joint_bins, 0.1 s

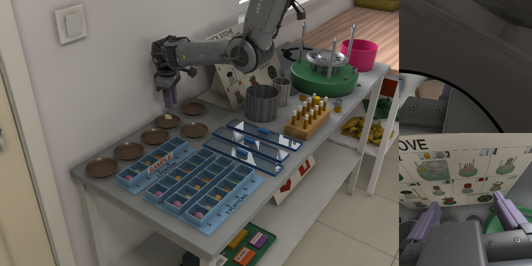R joints 5 64 -40 133 -53 -64 109, 349 -277 255, 48 -7 -87, 8 -99 12, 94. L joints 11 -6 -4 68 -11 -76 31, 488 127 65, 4 -14 -99, 26 -96 14, 21. Torso joints 628. Base. Camera -356 1075 739, 51 -67 -53, -80 -60 0

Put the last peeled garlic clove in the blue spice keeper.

128 128 128 128 128 128 128 255 130 124 141 121 119 136 122 57 128 128 128 128
